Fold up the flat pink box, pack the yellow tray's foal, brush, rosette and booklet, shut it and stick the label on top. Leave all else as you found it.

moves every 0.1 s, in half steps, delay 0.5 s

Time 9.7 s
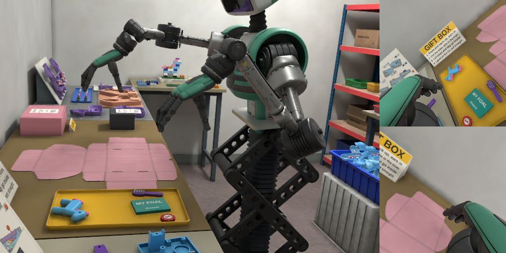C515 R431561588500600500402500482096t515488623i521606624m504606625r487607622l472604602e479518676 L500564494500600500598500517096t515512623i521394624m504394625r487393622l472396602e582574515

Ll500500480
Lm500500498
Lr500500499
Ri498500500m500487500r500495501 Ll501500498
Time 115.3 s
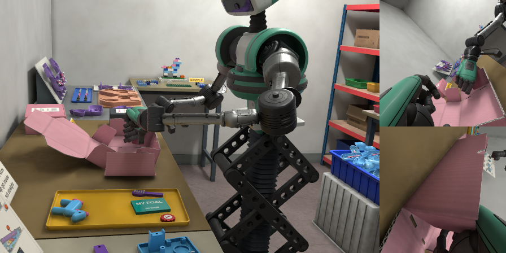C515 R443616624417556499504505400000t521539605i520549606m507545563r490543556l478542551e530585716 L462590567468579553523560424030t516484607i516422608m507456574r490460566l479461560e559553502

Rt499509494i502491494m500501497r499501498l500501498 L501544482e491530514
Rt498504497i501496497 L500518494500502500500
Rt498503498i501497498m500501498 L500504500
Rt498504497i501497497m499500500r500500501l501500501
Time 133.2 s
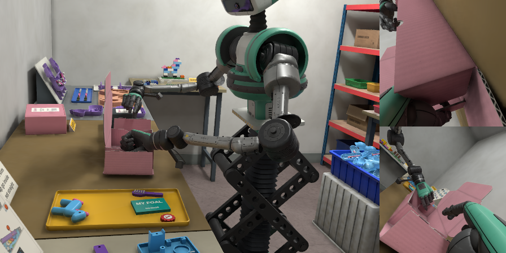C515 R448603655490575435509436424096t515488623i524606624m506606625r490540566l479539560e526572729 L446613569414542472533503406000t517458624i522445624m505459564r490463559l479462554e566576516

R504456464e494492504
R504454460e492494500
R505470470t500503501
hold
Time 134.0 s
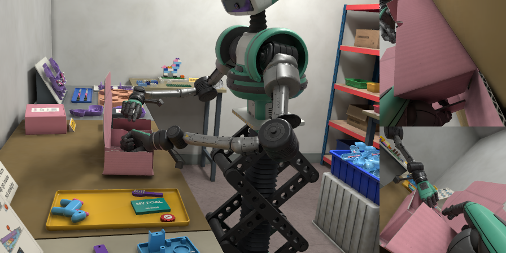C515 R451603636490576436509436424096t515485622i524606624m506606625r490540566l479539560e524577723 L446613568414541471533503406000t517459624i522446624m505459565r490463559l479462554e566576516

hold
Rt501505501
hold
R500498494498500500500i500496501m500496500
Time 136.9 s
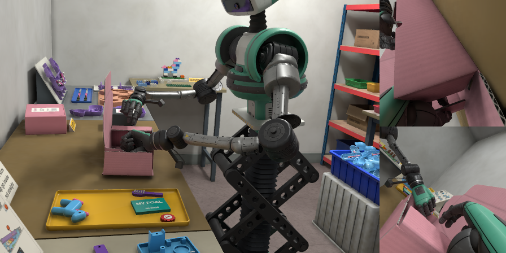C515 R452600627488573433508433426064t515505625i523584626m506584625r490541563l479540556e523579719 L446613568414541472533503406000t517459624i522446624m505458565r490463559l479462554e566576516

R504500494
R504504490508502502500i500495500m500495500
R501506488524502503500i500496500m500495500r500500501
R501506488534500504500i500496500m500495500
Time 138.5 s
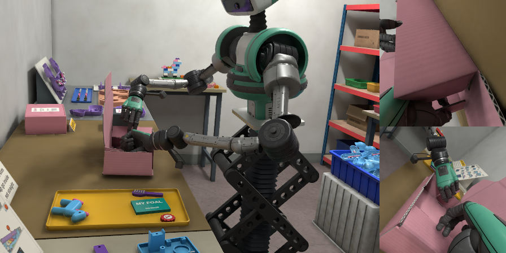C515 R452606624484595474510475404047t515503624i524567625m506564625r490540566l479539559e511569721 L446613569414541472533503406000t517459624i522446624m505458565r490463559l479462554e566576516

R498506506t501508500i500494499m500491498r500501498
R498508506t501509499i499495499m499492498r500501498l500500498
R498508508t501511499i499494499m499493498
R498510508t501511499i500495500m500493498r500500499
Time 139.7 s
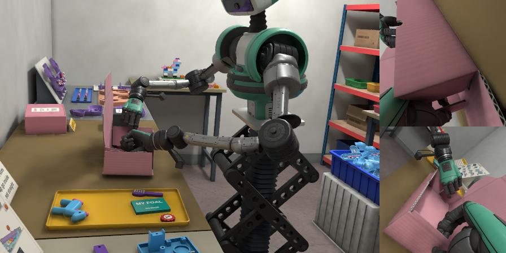C515 R452609628483595474510476404012t515526623i523554624m506553625r490541561l478540555e513569723 L446613569414541472533503406000t517458624i522446624m505458565r490463559l479462554e566576516

R500522502498500496500
R502520500t503514496i498492496r500501499l500501499
Rt503514496i498491496m496488493r500500499
hold
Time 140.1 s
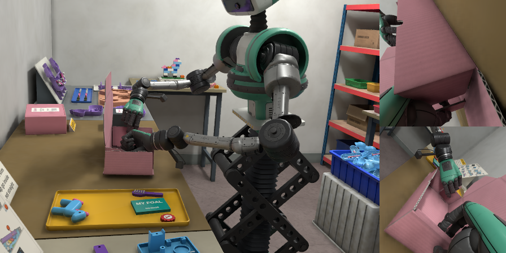C515 R452609629481594473510474404008t513528622i523552624m504552625r490542560l479540554e514569724 L447613569413541472533504406000t517458624i522445624m505459565r490463559l479462554e566576516

R502520498t503515496i498490496m496487493r500500498l500500499 Lm500501499
R502526500t503510498i499492497m498489494r500501498 L498504498t501489496i499508497m500501500
R502534502t503506500i499494498m497490495l500500499
R504542504502498498500t503503500i499496498m497492496 L498506500t501489496
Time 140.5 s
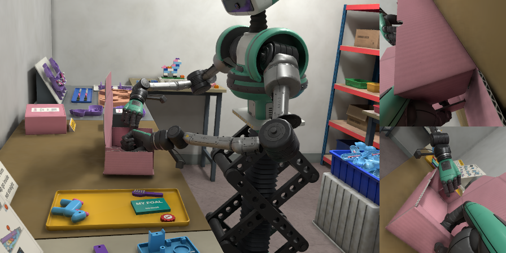C515 R451610630481594471510472404003t514533621i523551624m509551625r490542559l478541553e515570724 L447613569414541472533503406000t517458624i522445624m505459565r490463559l479462554e566576516

R502548506t503501501i499496498m499492496
Rt503500501i500497498m500492496
R498530504t503500501i500497499m499493497
Rt503500501i500498500
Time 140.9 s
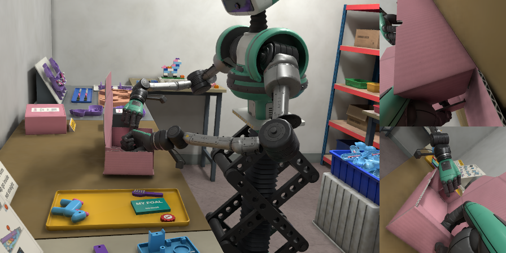C515 R451610630481594471510472405003t513534621i523551624m509551625r490543557l478541552e515570724 L447613569414541471533503406000t517458624i522446624m505459564r490463559l479462554e566576516

Rt502499501m500494498
Rt502503500i499497499m500493497l501500500
R500530506510500498500t503513496i498493496m499489494r500499501l501500501
R500534506518500497500t504521493i497489495m498485492l501500500
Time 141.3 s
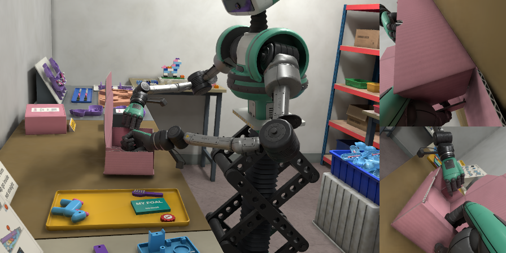C515 R452614630481594470511472405004t513532622i523551624m506552625r490543556l478542551e516571724 L447613569414542472533504406000t517458624i522445624m505459564r490463559l479462554e566576516

R500538506522500497500t504520493
R498540506520500497500t504522492i497485495m498481491r500500501
R498540508514500497500i497484494r500500501
hold
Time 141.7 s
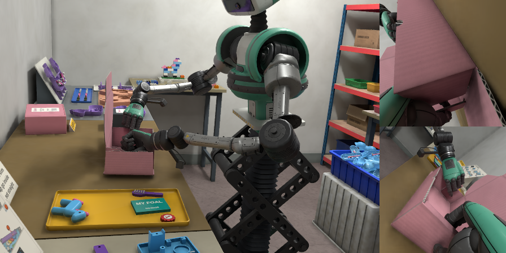C515 R452614630481594470511472405006t514531622i523551624m507551625r490543556l478542551e516571724 L447613569414542472533504406000t517458624i522445625m505459564r490463559l479462554e566576516

hold
hold
R498536510 Lt501492497i499506498
R500532510 Lt500497499i499502499
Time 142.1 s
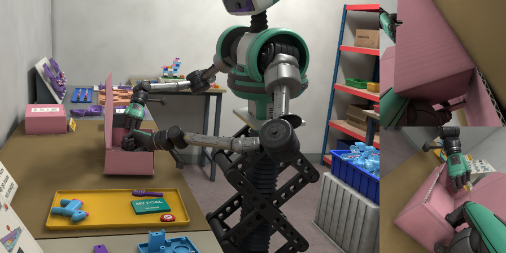C515 R452614630479596480511482402003t514533622i522552625m507552626r490543555l478542551e514570723 L447613569414542472533504406000t517458624i522445625m505459564r490463559l479462554e566576516

R500530510 Lt500501500i500499500
R500526508 Lt500501500
R500524508504500496500 Lt500502500i501498500
R500522506 L496504498t500502500i500498500
R500520506 Lt500509500i499493501m500499503r500500502l500500501
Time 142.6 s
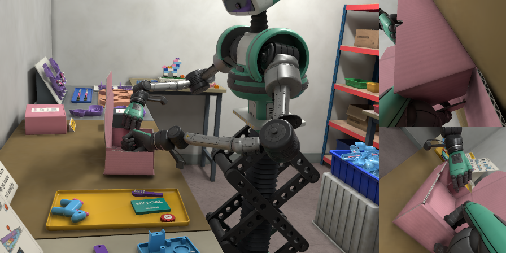C515 R452614630479596482511484402003t514532622i525550625m507550626r490543556l478542551e513569723 L447613569414542472533504406000t517459624i522445625m505459564r490463559l479462554e566576516

L496496500t499517500i497487501m501499505r500499503l500500503
L496458500500502500500t499524499i496482501m501498506r500498506
L498420500502504496500t499522499i496481500m501499506
L502420498507506484500t499517500i496481500m500498505l501500501
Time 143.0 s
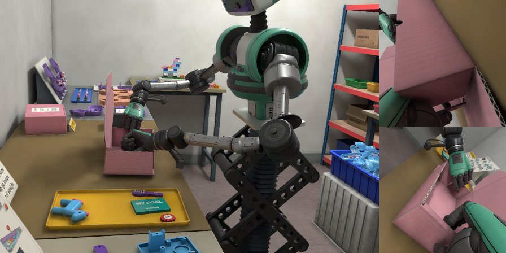C515 R452614630479596483511485402003t514532622i525549625m507550626r490543556l478542551e513569723 L447613569414542472533503406000t517461624i523443625m505460564r490463559l479462554e566576516

L506446498513510471500t499514500i497482499l501499501
L508468494514512465500t500514500i498483499r500499501
L508476492514514465500t500515500i499487499l500499501
L508480492514512465500t500514499i499490499l500500501
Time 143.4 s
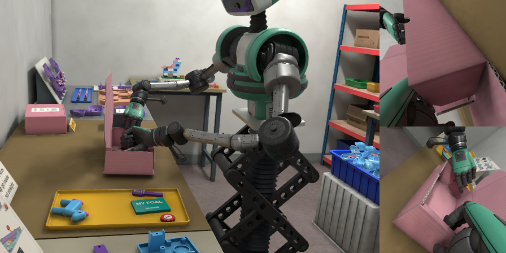C515 R452614630480596483511485402003t514531623i525549625m507549626r490543556l478542551e513569723 L447607569414542472532503405024t516481624i519427626m506458570r490461563l479462557e565574515

L506480490516512463500i500494499l500500501
L507480486518512463500l500500501
L507480482520512465500
L509484470523514469500
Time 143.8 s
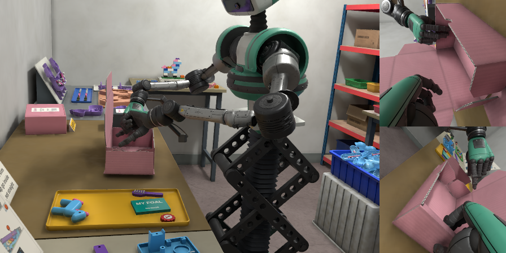C515 R452614630479596483511485402003t514531623i525549625m507549626r490543556l478542551e513569723 L448597568420557481527505404053t515498624i516405625m506457574r490460565l479462558e558556504

L508484456527514473500
L509488436531512477500
L508492424533510480500
L509496428535510484500
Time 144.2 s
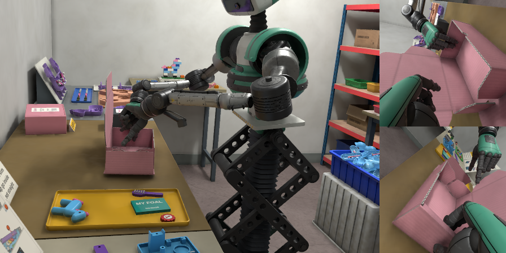C515 R452614630479596483511485402003t514531623i525549625m507549626r490543556l478542551e513569723 L451593566436577495521510403071t515512623i515395624m506456574r490460566l479461559e554544501

L507502442535512486500
L506508462535514486500
L505512478535514484500
L504516490533514484500
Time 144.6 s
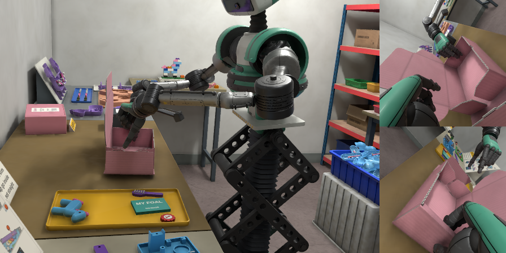C515 R452614630479596483511485402003t514531623i525549625m507549626r490543556l478542551e513569723 L455590556454587518514528405072t515512623i515394624m506456574r490460566l479461559e555543500

L502516496531514487500
L502512498520508491500e479530519
hold
hold
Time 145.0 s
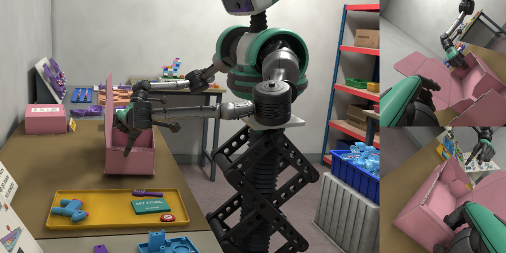C515 R452614630479596483511485402003t514531623i525549625m507549626r490543556l478542551e513569723 L457590546466583544510550414072t515512623i515394624m506456574r490460566l479461559e555548501

hold
L496502502500500500500
hold
Lm500500501
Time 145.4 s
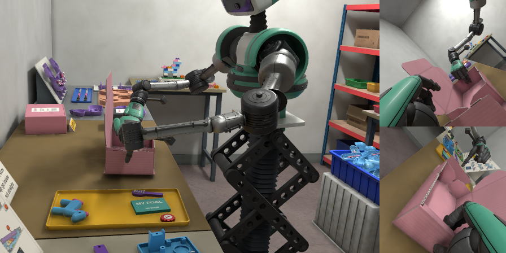C515 R452614630480596483511485402003t514531623i525549625m507549626r490543556l478542551e513569723 L459592545476575561508565424072t515512623i515394624m506456574r490460566l479461559e548554506

L498500500i502500500m499499512
Li505500500m499491532
Li507499500m499462545
Li506499500m501441535
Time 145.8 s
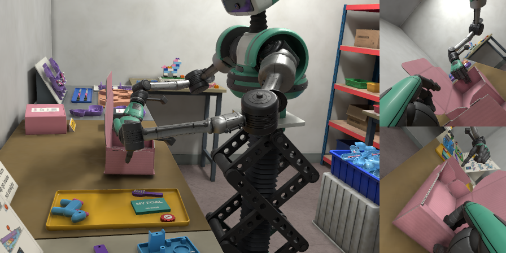C515 R452614630479596484511485402003t514531623i525549625m507549626r490543556l478542551e513569723 L459592545476575561508564424072t515512623i515394624m506456574r490460566l479461559e548555506

Lm501457517
Lm501476501
Lm501489499
hold
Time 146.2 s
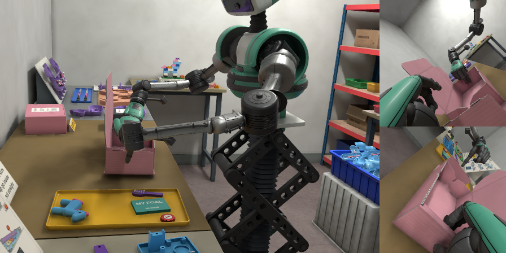C515 R452614630479596484511485402003t514531623i525549625m507549626r490543556l478542551e513569723 L459592545476575561508565424074t515512623i519395624m505452599r490460566l479461559e548555506

L498522506
L497562516e493536520
L497584532e489548529
L494580546
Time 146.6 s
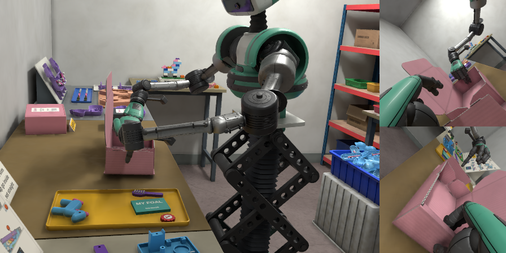C515 R452614630480596484511485402003t514531623i525549625m507549626r490543556l478542551e513569723 L459592545476575561508564424096t515512623i524394624m506399625r490460566l479461559e548555506

L493556554
L493530558
L495502554
L494476544
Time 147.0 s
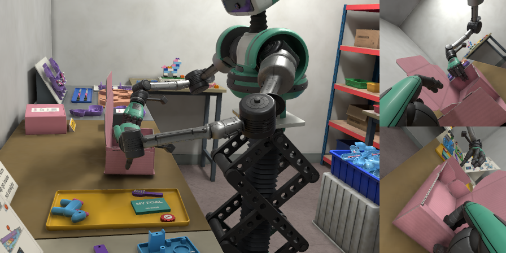C515 R452614630479596483511485402003t514531623i525549625m507549626r490543556l478542551e513569723 L459600547476575561508565424096t515512623i524394624m507393625r490460566l479461559e548558508

L494460538
L494456540e502484490
L494466536t501493503
L495482522t502490504
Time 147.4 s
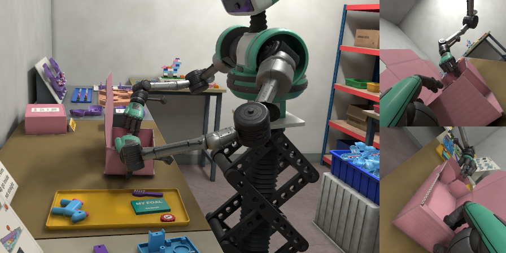C515 R452614630479596484511485402003t514531623i525549625m507549626r490543556l478542551e513569723 L457610558476575561508565424096t515512623i524394624m507393625r490460566l479461559e546565513

Lt502487505
Lt503486505
Lt503485505
Lt504485505
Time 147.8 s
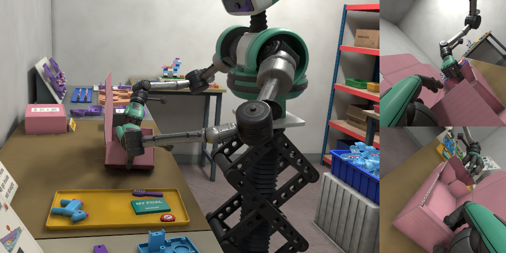C515 R452614631479597484511486402003t514529623i524547624m506548625r490543556l478542551e513569723 L457604565476576560508564423096t514520620i524394624m507393625r490460566l479461559e547564511

Lt504485505
hold
Lt504487504
Lt506490503
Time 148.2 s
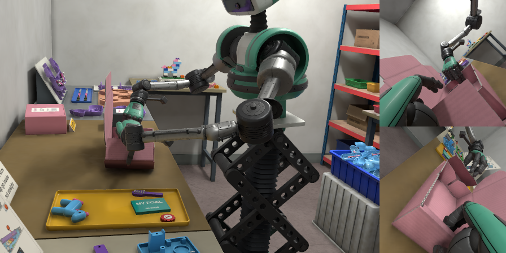C515 R452614631479597484510486402003t514529623i524547624m506548625r490543556l478542551e513569723 L456601567476576560508563423096t513518621i524394624m507393625r490460566l479461559e547562511

Lt503495501
Lt502498500
Lt501499500
Lt501501500
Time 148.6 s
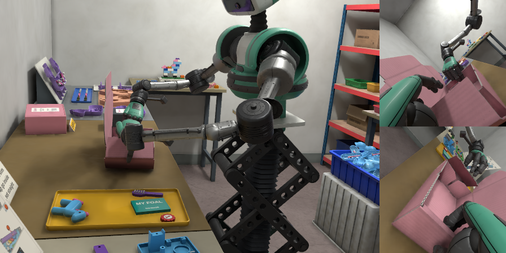C515 R452614631479597484510486402003t514529623i524547624m506547625r490543556l478542551e513569723 L456601567476576560508563423096t515509624i524394624m507393625r490460566l479461559e547562511

L498498506502500500500t499499500i500509501m500506500
L495492516506498502500t499499500i500515501m500511500
L493488526508498502500t499499500i500515501m500513500
L495490526i500512500m500513500
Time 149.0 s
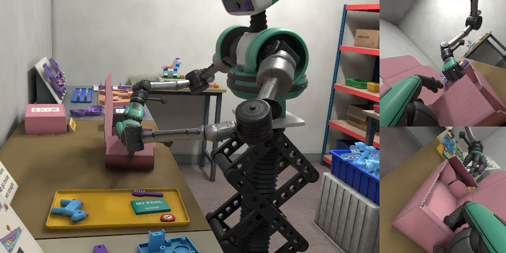C515 R452614631479597484510486402003t514529623i524547624m506548625r490543556l478542551e513569723 L456601568476576561508564423096t517505625i524394624m507393625r490460566l479461559e547563511

L495494524i500506500m500511500
L495498524i500503500m500505500
L495500524t500494501i500501500m500500501
L495502520t500484503i500506500m500503500r500500499l500499499
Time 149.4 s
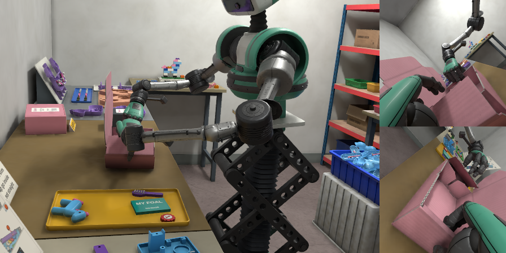C515 R452614631479597484511486402003t514529623i524547624m506548625r490543556l478542551e513569723 L456600570475574562508566425090t516509624i524406625m507402625r490460566l479461559e547563511

L495504514t501473503i499511500m499509499r500500497l501500497
L496506506t501482502i499507500m500507499l501500497
L498506500t500492500i500503500m500503500r500500497l500500497
L498504498t500500499i501499500m500499500
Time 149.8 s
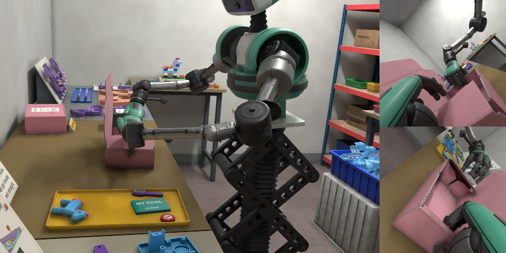C515 R452614631479597484510486402003t514529623i524547624m506548625r490543556l478542551e513569723 L456598575475573563508567426081t515510623i524414625m507413625r490460566l479461559e546564512

L498504500t500499499i501500500m500500501r499499499l500499500
Lt501497499i500501500m500501500
Lt500495500i500502500m500502500
Lt500496499i500492500m500495500r500499503l500500503
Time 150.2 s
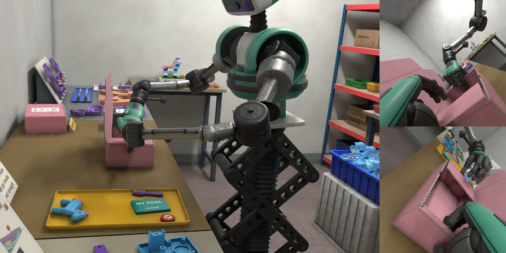C515 R452614631479597484510486402003t514529623i524547624m506547625r490543556l478542551e513569723 L455599577475573563508567426057t515494626i523423625m506420624r491460563l479461557e546565513

Lt500496499r500500502l500500502
Lt501501500i500505500m500504501r500501503l500501503
L498502500i500505500m500505500r500501502
L498504504496500500500t501501500i500505500m500505500
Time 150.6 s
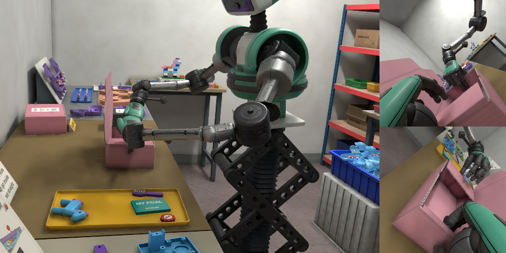C515 R452614631479597484510486402003t514529623i524547624m506547625r490543556l478542551e513569723 L455599577475573563508567426058t515495625i524424625m506420625r490459562l479460556e546565513

L496508508482500499500i500505500m500505500
L496510510468500497500m500505500
L496510510462500496500i500505500m500505500
L498512510462500496500i500505500m500505500e483464485
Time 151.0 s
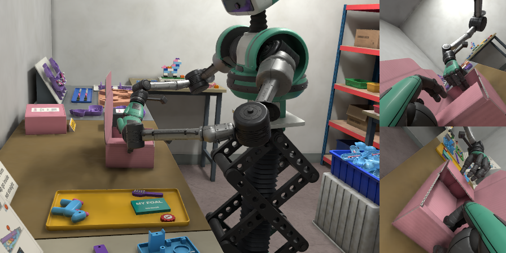C515 R452614631479597484510486402003t514529623i524547624m506547625r490543556l478542551e513569723 L455599577475573563508567426061t514494624i524419625m506417625r490459565l478460558e546565513

L498516510464500496500i500505500m500505500e479466489
L496518506466500496500i500505500m500505500
L496514504472500497500i500499500m500505500
L498512500480500499500i500498500m500505500
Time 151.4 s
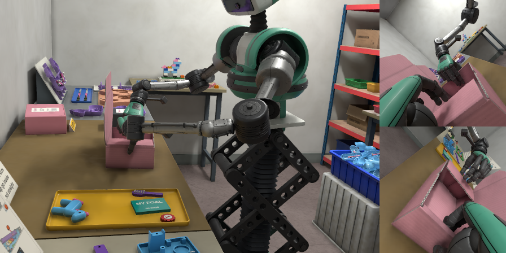C515 R452614631479597484510486402003t514529623i524547624m506547625r490543556l478542551e513569723 L455601578475582551508554416054t515496624i524428625m506426625r490460566l478461560e545563512

L500512494490500498500m500505500
L500510490t500494501i500502500m500501500
L499510488t500489500i500505499m500502499r500500499l501500499
L499512488r500500498l501500498
